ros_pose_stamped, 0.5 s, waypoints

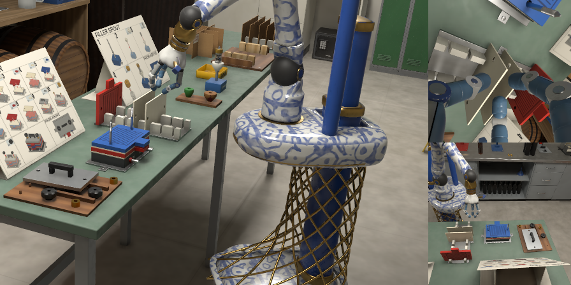R 500 52 1038, 31 -20 -93, 81 -46 37, 23, tips 0 -20 146, 17 10 146, -17 10 146. Base. Camera 775 1931 1635, -23 -90 -38, -97 21 8
pose: {position: {x: 0.4995, y: 0.0519, z: 1.0375}, orientation: {x: 0.851, y: 0.490, z: 0.087, w: 0.167}}
gripper: {position: 0.0234}
thumb: {thumb_x: 0.0000, thumb_y: -0.0198, thumb_z: 0.1463}
index: {index_x: 0.0171, index_y: 0.0098, index_z: 0.1463}
middle: {middle_x: -0.0170, middle_y: 0.0098, middle_z: 0.1464}
base: {forward: 0.0000, left: 0.0000, turn_left: 0.000}

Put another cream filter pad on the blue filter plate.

pose: {position: {x: 0.5125, y: -0.0196, z: 1.0081}, orientation: {x: 0.868, y: 0.496, z: 0.001, w: 0.004}}
gripper: {position: 0.0223}
index: {index_x: 0.0163, index_y: 0.0106, index_z: 0.1463}
middle: {middle_x: -0.0165, middle_y: 0.0102, middle_z: 0.1466}
